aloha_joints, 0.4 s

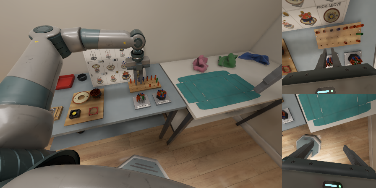R joints -9 126 18 115 125 -82 31, 447 -434 265, 0 0 -100, 0 -100 0, 128. L joints 100 31 -96 102 -82 87 -85, 592 120 90, -1 0 -100, 41 -91 0, 20. Torso joints 609. Base. Head 11 49. Camera 131 14 512, 64 12 -75, 19 -98 0
[1.738, 0.534, -1.683, 1.788, -1.432, 1.513, -1.478, 0.16, -0.155, 2.192, 0.321, 2.001, 2.182, -1.426, 0.536, 1.00, 0.609, 0.000, 0.000, 0.000, 0.189, 0.851]

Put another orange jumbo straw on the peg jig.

[1.695, 0.535, -1.690, 1.557, -1.466, 1.515, -1.707, 0.16, -0.154, 2.192, 0.320, 2.001, 2.182, -1.427, 0.535, 1.00, 0.609, 0.000, 0.000, 0.000, 0.188, 0.851]
